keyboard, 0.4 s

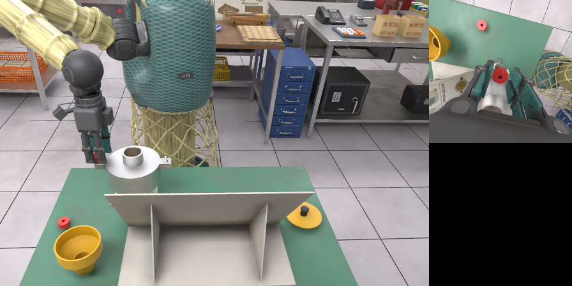R -282 538 714, 0 100 0, 1 0 100, 36. Camera 728, 3 57 82, 100 -5 0

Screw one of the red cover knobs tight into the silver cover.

> q16 z6
